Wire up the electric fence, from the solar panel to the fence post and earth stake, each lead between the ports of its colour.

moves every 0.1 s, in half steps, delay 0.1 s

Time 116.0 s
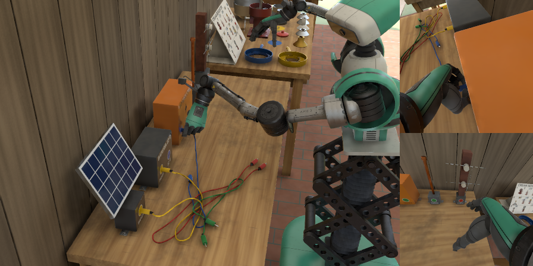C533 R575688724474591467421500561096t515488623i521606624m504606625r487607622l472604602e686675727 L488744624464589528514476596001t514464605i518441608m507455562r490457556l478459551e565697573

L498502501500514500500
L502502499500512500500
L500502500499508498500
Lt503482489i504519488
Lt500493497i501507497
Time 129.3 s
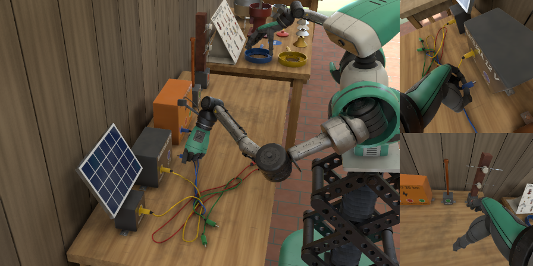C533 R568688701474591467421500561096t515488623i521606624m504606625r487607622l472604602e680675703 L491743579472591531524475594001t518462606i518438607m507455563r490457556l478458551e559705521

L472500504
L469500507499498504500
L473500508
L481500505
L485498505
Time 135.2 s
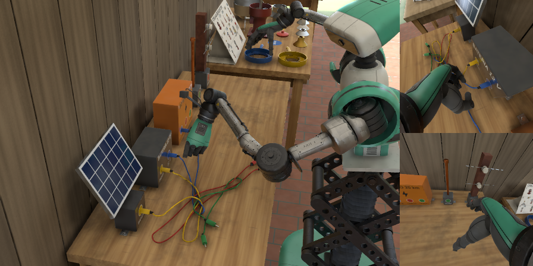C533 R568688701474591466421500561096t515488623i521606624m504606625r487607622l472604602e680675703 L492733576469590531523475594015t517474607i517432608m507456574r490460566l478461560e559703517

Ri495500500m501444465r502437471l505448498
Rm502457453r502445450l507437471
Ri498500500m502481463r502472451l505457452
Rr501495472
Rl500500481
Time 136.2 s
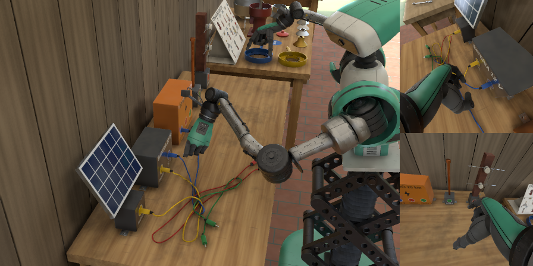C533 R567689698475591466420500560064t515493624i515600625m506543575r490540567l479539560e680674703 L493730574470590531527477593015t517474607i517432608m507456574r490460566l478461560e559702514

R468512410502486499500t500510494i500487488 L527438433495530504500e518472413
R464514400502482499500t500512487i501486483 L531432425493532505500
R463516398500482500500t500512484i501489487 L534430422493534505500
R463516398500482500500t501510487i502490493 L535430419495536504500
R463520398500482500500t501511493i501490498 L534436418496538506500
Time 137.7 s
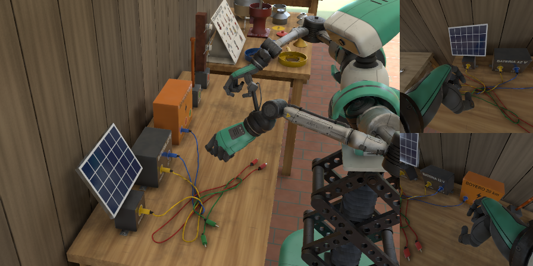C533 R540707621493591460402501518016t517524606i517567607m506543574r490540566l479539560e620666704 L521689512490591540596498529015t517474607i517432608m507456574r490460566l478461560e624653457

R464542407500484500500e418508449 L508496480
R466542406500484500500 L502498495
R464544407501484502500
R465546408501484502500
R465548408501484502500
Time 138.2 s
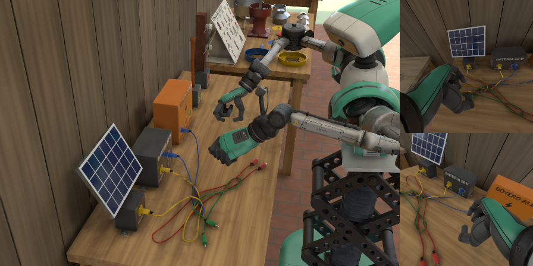C533 R531719595500592460400501502015t517526606i517568607m506543575r490540566l479539560e597670689 L523688506491591541598500521015t517474607i517432608m507456574r490460566l478461560e630653458

R468546412501486502500
R472542421499486503500
R474536435499488503500
R478528451500492500500
R484516467500496500500
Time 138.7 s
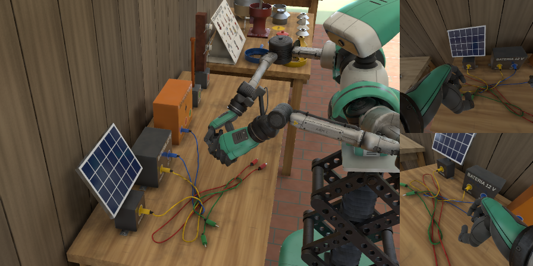C533 R523731573505592460401500488015t517526606i517568607m506543575r490540566l479539560e584676670 L523688506491591541598500521015t517474607i517432608m507456574r490460566l478461560e630653458

R493508488
hold
R501498502
hold
hold
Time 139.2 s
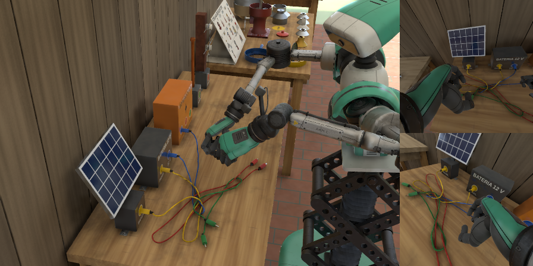C533 R521733568506592460401500486015t517526606i517568607m506543575r490540566l479539560e582678666 L523688506491591541598500521015t517474607i517432608m507456574r490460566l478461560e630653458

hold
B500503500
B500510500
B500519500
B499527500
B499535500
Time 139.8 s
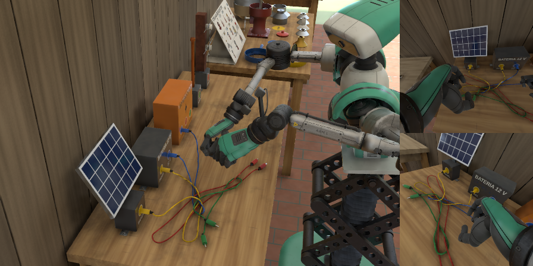C533 R520733564506592460401500486015t517526606i517568607m506543575r490540566l479539560e581678662 L522688502491591541598500521015t517474607i517432608m507456574r490460566l478461560e629653454

B499541499
B499546499
B499549500
B499552500
B499553500
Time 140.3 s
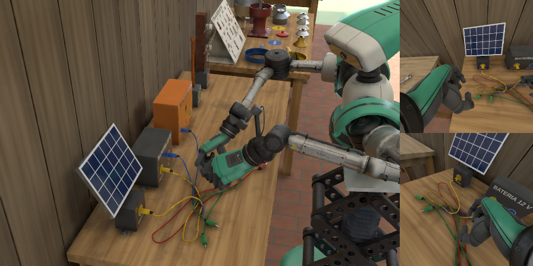C533 R515733540506592460401500486015t517526606i517568607m506543575r490540566l479539560e577678640 L517688478491591541598500521015t517474607i517432608m507456574r490460566l478461560e624653432

B499553499
R500500500 B500551499
B500548500
B499544500
B499539500
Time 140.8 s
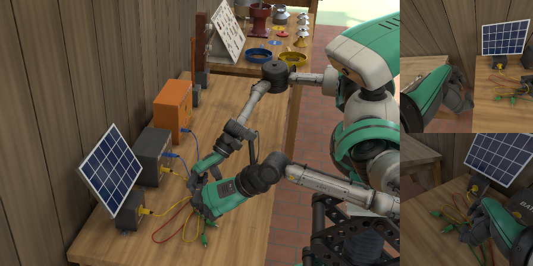C533 R509733513506592461401500486015t517526606i517568607m506543575r490540566l479539560e571678613 L511688450491591541598500521015t517474607i517432608m507456574r490460566l478461560e618653405

B499532500
B500525500
B500516500
B500508500
hold
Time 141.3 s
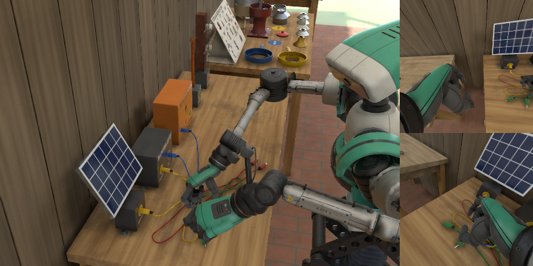C533 R506733499506592461401500487015t517526606i517568607m506543575r490540566l479539560e568678597 L508688436491590542598500521015t517474607i517432608m507456574r490460566l478461560e615653389

hold
hold
hold
hold
hold
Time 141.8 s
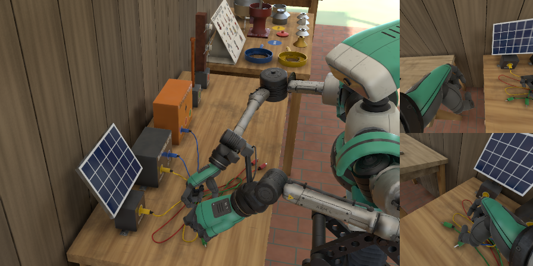C533 R507733499506592460401500487015t517526606i517568607m506543575r490540566l479539560e568678597 L508688437491591541598500521015t517474607i517432608m507456574r490460566l478461560e615653389

hold
R503514490
R505532479500498500500
R508546469
R509554465500498500500
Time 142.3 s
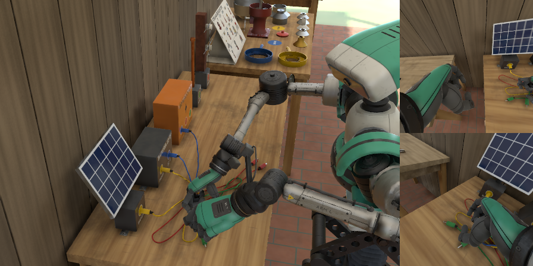C533 R507737496506592460401500486015t517526606i517568607m506543575r490540566l479539560e567679595 L508688437491591541598500521015t517474607i517432608m507456574r490460566l478461560e614653389

R511556464501496502500
R509554467
R506548476
R505538483
R503530490
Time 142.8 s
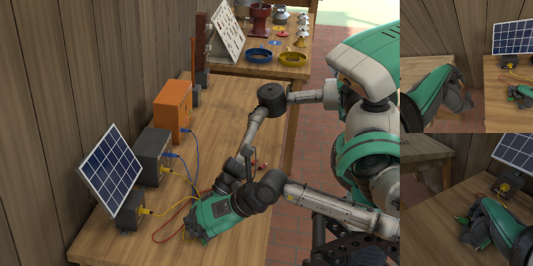C533 R509751488506592461401500484015t517526606i517568607m506543575r490540566l479539560e566688587 L508688437491591541598500521015t517474607i517432608m507456574r490460566l478461560e614653389

R502524495500498500500
R499516498
R500508500500500500500
Rt499500501
Rt499504501i500496501
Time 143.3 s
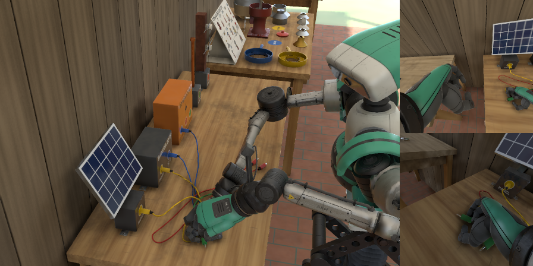C533 R510755487506592460401500483015t518526606i517568607m506543574r490540566l479539560e566690585 L508688437491591541598500521015t517474607i517432608m507456574r490460566l478461560e614653389

hold
Ri501495500
Rt500503500i501495500
Ri501495500
Ri499500500
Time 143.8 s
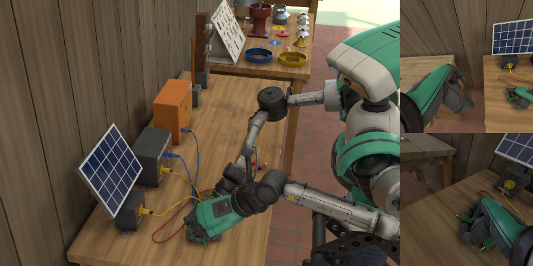C533 R510755487506592460401500483009t518530606i518563608m506543574r490540566l479539560e566690585 L508688437491591541598500521015t517474607i517432608m507456574r490460566l478461560e614653389

Rt499503501i499501500
hold
Rt500503501i500501500
Rt500503500
hold
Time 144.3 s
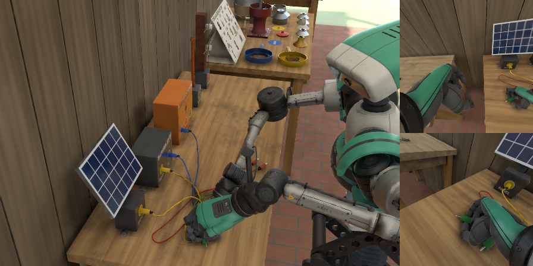C533 R510755487506592460401500483006t518533606i518564608m506543574r490540566l479539560e566690585 L508688437491591541598500521015t517474607i517432608m507456574r490460566l478461560e614653389

Rt499503500
hold
hold
Rt499497500i500499500
Rt500502498i501495498m500500499r500500498l500501499
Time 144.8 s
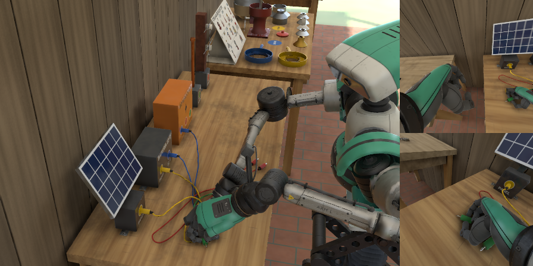C533 R510755487506592460401499483003t518535606i518564608m506543574r490540566l479539560e566690585 L508688437491591541598500521015t517474607i517432608m507456574r490460566l478461560e614653389

Rt500507496i501491496m500500497r500500497l500500497
Rt501511495i502488495m500500497l501500497
Rm500500497r500500497l501500497
Rm500500497r500500497l501501497
Rm500500497
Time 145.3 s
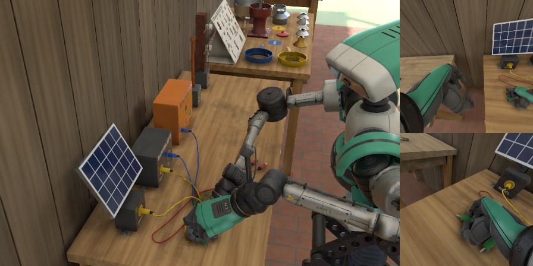C533 R509755487506592460401499483000t518537605i518561607m506543570r490540563l479539556e566690585 L508688437491591541598500521015t517474607i517432608m507456574r490460566l478461560e614653389

R503504501i502489495m500500497r500500497l500500498
Rt501509496m500500497l500500498
Rm500500497r500501497l500500498
R504494501
R506480500m500501498r500501498l500501498
R515468501500504500500
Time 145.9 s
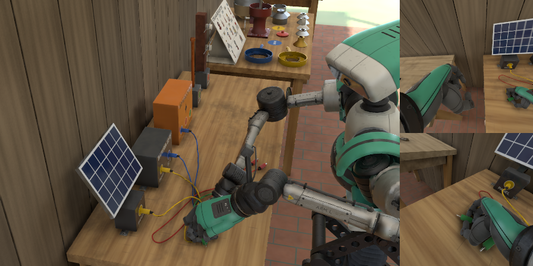C533 R510754487506592461401499483000t518537605i518561607m506543565r490541558l479540553e566690586 L508688437491591541598500521015t517474607i517432608m507456574r490460566l478461560e614653389

R529464502500508500500t500506497i501492497m500501498r500501498
R546466505499512498500t500503499i501495498m500501498l500501499
R560466506500516500500i501494498m500501499
R567470508500518500500t500505498i501493497r499502499
R566472506500516500500t501507496i501492496
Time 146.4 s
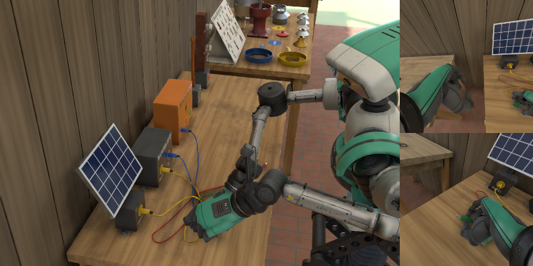C533 R519746488503592460400500492002t518536606i519561608m506545562r490542556l478541551e567688590 L508688437491591541598500521015t517474607i517432608m507456574r490460566l478461560e615653389

R555476506501514497500t501509495i501491495
R544480503501510497500t501510495i502490495
R529486502500506500500t501511494i502489494
R511494500500504500500t501509496i502491495
Rt501505498i501494497
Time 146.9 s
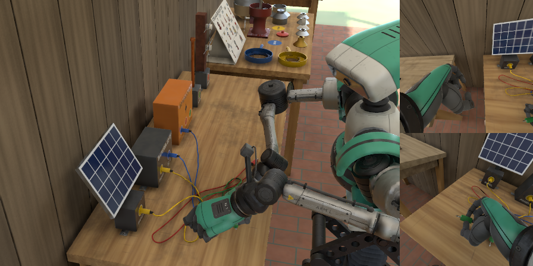C533 R532739490498591460400500504001t518537605i518561607m506545563r489543556l478542551e567687593 L508688437491591541598500521015t517474607i517432608m507456574r490460566l478461560e614653389

Rt501503499i501496498
hold
hold
hold
B500498500
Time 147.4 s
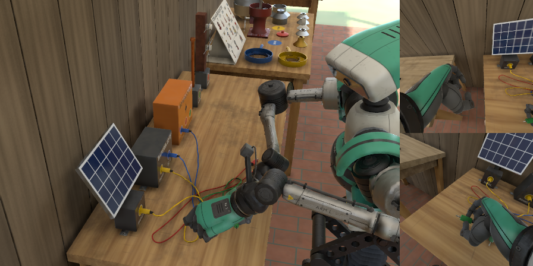C533 R532739490498592460400500505002t518536605i518561607m506545563r489543556l478542551e567687592 L508688437491591541598500521015t517474607i517432608m507456574r490460566l478461560e614653389

B500492500
B500483500
B500473500
R503498508 B500464499
B500456499
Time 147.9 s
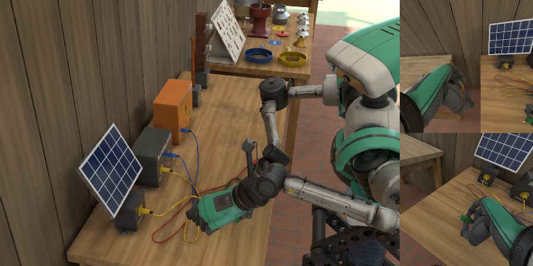C533 R534739497498592460400500505002t518536605i518561607m506545563r489543556l478542551e569687599 L510688445491590542598500521015t517474607i517432608m507456574r490460566l478461560e616653395

B500450499
B501445500
R501500502 B501440499
B500437499
B500435499
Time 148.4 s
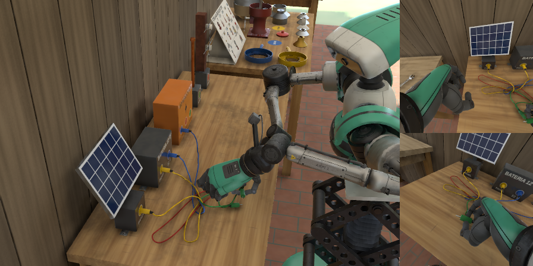C533 R540739527498592460400500505002t518536605i518561607m506545563r489543556l478542551e575687626 L516688474492591542598500520015t517474607i517432608m507456574r490460566l478461560e622653422

B500434499
B501434499
B501437499
B500441500
B500445500
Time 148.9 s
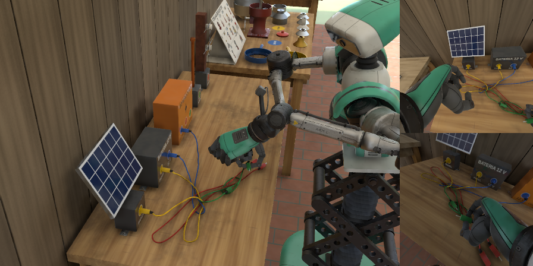C533 R548739562498592460400500505002t518536605i518561607m506545563r489543556l478542551e583687661 L524688509492591541598500520015t517474607i517432608m507456574r490460566l478461560e629653457

B500451499
B500458499
B500465499
B501473500
B500483500
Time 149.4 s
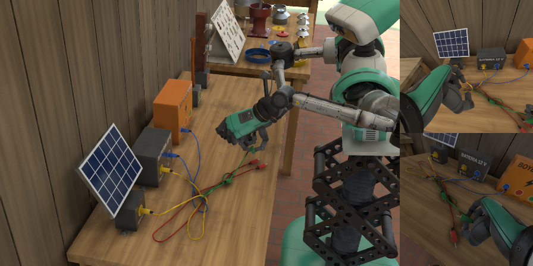C533 R554739585498591460400500506002t518536605i518561607m506545563r489543556l478542551e589687685 L529688533492591541598500520015t517474607i517432608m507456574r490460566l478461560e635653481

B500493500
hold
hold
hold
hold
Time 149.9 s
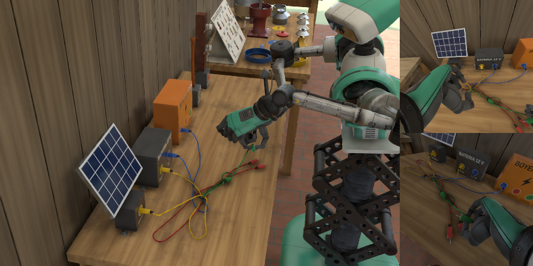C533 R554739587498592460400500505002t518536605i518561607m506545563r489543556l478542551e590687690 L530688534492591542598500520015t517474607i517432608m507456574r490460566l478461560e636653485

hold
hold
hold
R492498520500510500500
R484496544500522500500
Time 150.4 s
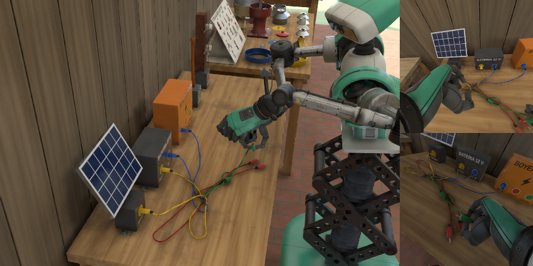C533 R554739587497592460400500506002t518536605i518561607m506545563r489543556l478542551e590687690 L530688535492591541598500520015t517474607i517432608m507456574r490460566l478461560e636653485

R477494561500530500500
R474492569500534500500
R473492573500536500500
R473492573500536500500
R474494575502534499500t500505498
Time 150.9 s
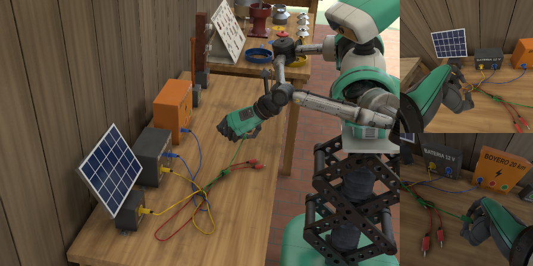C533 R548738603487591462405500532002t518536605i518561607m506545563r489543556l478542551e594687697 L530688535492591541598500520015t517474607i517432608m507456574r490460566l478461560e636653485

R476496576502530499500
R481496577500528500500
R483498578500526500500
R483500578500526500500
R485500578500524500500
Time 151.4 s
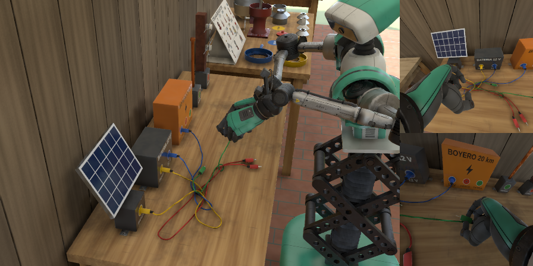C533 R541737626477592468419500559002t518536605i518561607m506545563r489543556l478542551e599686706 L530688535492591541598500520015t517474607i517432608m507456574r490460566l478461560e636653485

R485498578500524500500
R485498578500524500500
R490500578500524500500
R494500579500524500500
R501500578499524498500
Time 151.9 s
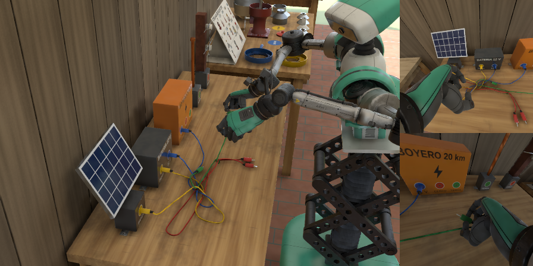C533 R538737647470592473435501576002t518536605i518561607m506545563r489543556l478542551e606685715 L530688535492591541598500520015t517474607i517432608m507456574r490460566l478461560e636653485

R506502581499524498500
R511502579497522499500
R516502579497522499500
R518502579497522497500t500502499i500497499
R517502577495522498500t500503499i500497499
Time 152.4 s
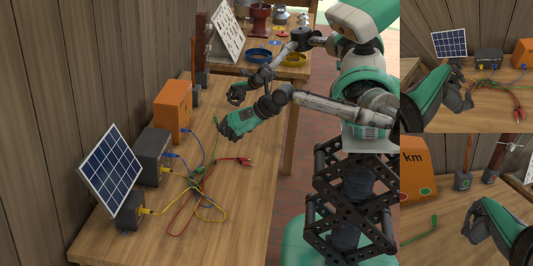C533 R540737669466592479452503588000t518540604i519557605m506545563r489543556l478542551e617684724 L530688535492591541598500520015t517474607i517432608m507456574r490460566l478461560e636653485

R514502576496522499500t499499503i500498503m500498512r501497510l501498509
R514502574497520499500t499500503
R512502562497518499500t499501502i500498502
R508502540499512498500t500499501i500499500
Rt501505497i501494497m500501499r500500499l500500499
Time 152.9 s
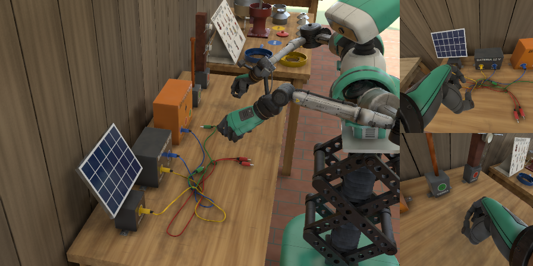C533 R544738687464591482469507595000t517541606i519554608m506543574r490540565l479539559e629682730 L530688535492591541598500520015t517474607i517432608m507456574r490460566l478461560e636653485

Rt502509494i502490494m500500497r500500497l500500497
R499500498500500500500t502512493i502489493m500500497
Rt501508495i501492495m500500497r500500497l501501497
Rt501505497i501495497
R495494487500504500500t500500499i500500499l501500499
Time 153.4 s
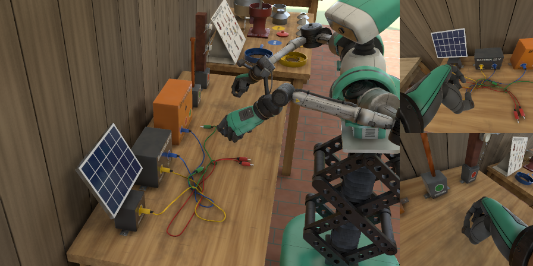C533 R544738688464592482470507595000t518542606i519552607m507543571r491540562l479540556e629682731 L530688535492591541598500520015t517474607i517432608m507456574r490460566l478461560e636653485

R487490469502508499500t500492500i499509500m500500502r500500502l500500502
R475484449503512501500t499485501i498516501
R467482433503516501500t499485501i498515501l500500503
R463484422504520501500m500500502r499500502e407502436
R460490412504522501500t500496500m500500502e399480420
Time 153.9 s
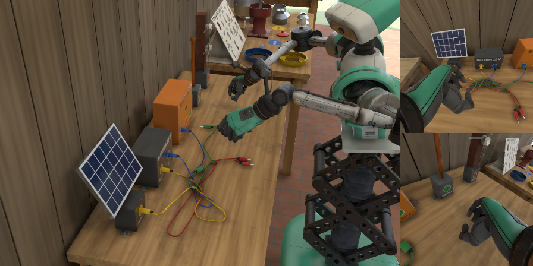C533 R538735677462592488480505598013t517528606i517567608m507543572r491540564l479540558e617684724 L530688535492591541598500520015t517474607i517432608m507456574r490460566l478461560e636653485

R459500410504522501500r500500502l500499501e404466409
R460506412504522501500e413460400
R463514422504520501500i500499500r500500501e431470404
R469516432503518501500e449484412
R477516449501514502500e465488427
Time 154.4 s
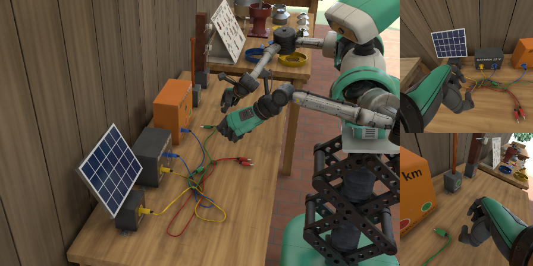C533 R527737655460592499500501600016t517526606i517569608m507543574r490540566l479539559e593677700 L530688535492591541598500520015t517474607i517432608m507456574r490460566l478461560e636653485

R482512462501508502500e478494446
R488506479500504500500
R497504492
R500500500500500500500
hold
hold
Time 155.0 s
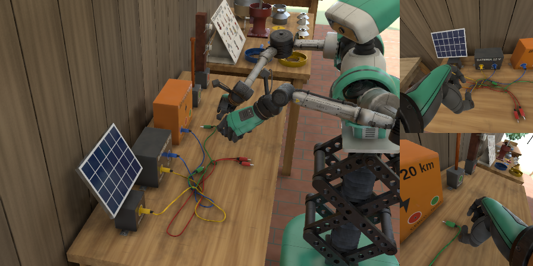C533 R524739648460592503506500600015t517526606i517568608m507543574r490540566l479539559e588676687 L530688535492591541598500520015t517474607i517432608m507456574r490460566l478461560e636653485

R489514500500498500500
R474530499500496500500
R465544498500496500500
R461546499500496500500
R470544500501496502500
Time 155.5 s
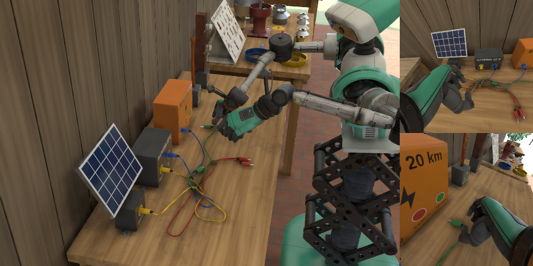C533 R518746647461592502504500600015t517526606i517568608m507543574r490540566l479539559e587678684 L530688535492591541598500520015t517474607i517432608m507456574r490460566l478461560e636653485

R480538499
R487532500
R494524500
R498514501
R500506500
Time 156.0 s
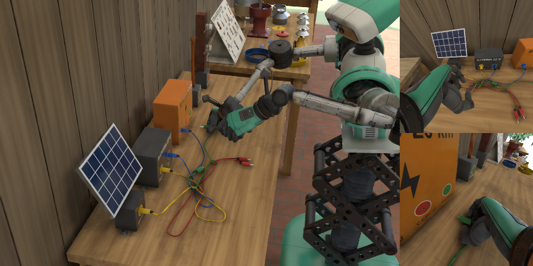C533 R514755647460592502503500600015t517526606i517568608m507543574r490540566l479539559e586683679 L530688535492591541598500520015t517474607i517432608m507456574r490460566l478461560e636653485

hold
Rt500504500i500495500
hold
hold
Rt500503501i501495500
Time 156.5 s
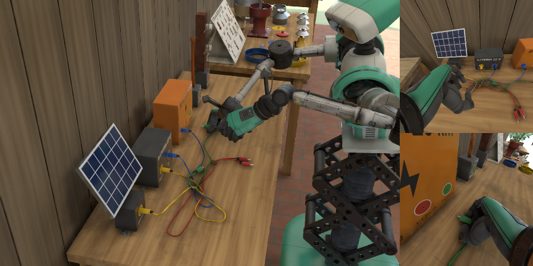C533 R514755647460592501503500600010t517528606i518564608m507543574r490540566l479539559e586684679 L530688535492591541598500520015t517474607i517432608m507456574r490460566l478461560e636653485

Ri501495500
Ri501495500
Rt500503500i501495500
Rt499504500i500495500
Rt500501499i500498499
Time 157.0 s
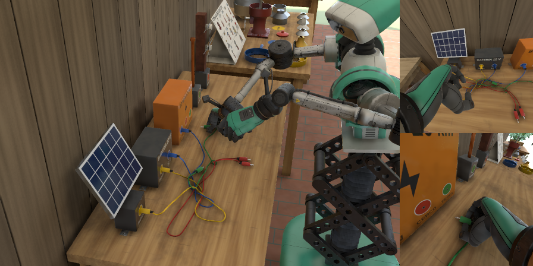C533 R514755647460592501503500600005t518531606i519558608m507543574r490540566l479539559e586684679 L530688535492591541598500520015t517474607i517432608m507456574r490460566l478461560e636653485

Rt500507497i501493496m500500498r500500498l500500498
Rt501512494i502489493m500500497r500500497
Rt501514494i502488493m500500497l501500497
Rm500500497r500500497
R500500500t501508497i502491496m500500497r500500497l501501497
Rt501509496i502490495m500500497
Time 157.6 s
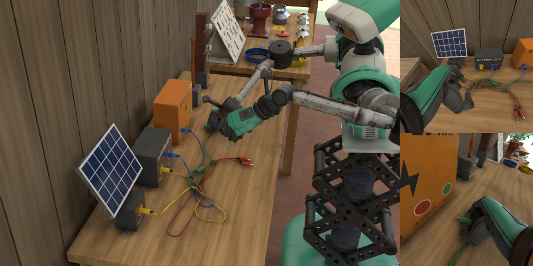C533 R514756647460592501503500600002t518533606i518557607m507544571r490540563l479539557e586684679 L530688535492591541598500520015t517474607i517432608m507456574r490460566l478461560e636653485

Rt501510495i502489494m500500497r500500497l500500498
R500498500t501509495i502490494m500500497r500501497l500500498
Rt500505498i501493497m500500497l500500498
R500492500i501494497m500500497r500501498l500501498
R500480500r500501498l500501498
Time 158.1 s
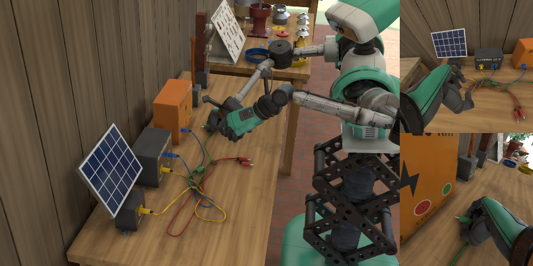C533 R514755647460592501503500600002t518534606i520558608m507544566r490540558l479540553e586684679 L530688535492591541598500520015t517474607i517432608m507456574r490460566l478461560e636653485

R500468500m500501498
R500462500r500501499l500501499
R500462500
R500466500
R500476500r499502499
